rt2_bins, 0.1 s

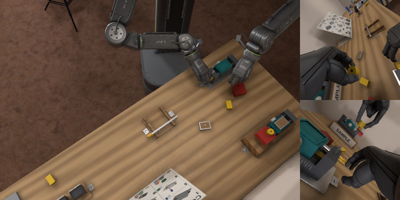R 495 36 856, 30 17 -94, 81 47 34, 22, tips 13 22 104, 20 56 106, 5 57 105, -9 34 55, -18 33 50. L 560 131 958, 11 -4 -99, -76 64 -11, 17, tips 13 -24 105, 20 -55 105, 5 -54 105, -8 -36 47, -18 -35 43. Base. Camera 1033 -269 1955, -39 4 -92, 10 99 0

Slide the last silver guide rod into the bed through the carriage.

0 134 122 136 128 128 128 184 128 128 128 128 128 128 128 128 128 128 128 128 128 128 128 128 128 128 128 128 128 247 128 128 128 128 128 128 128 128 128 128 128 128 128 128 128 128 128 128
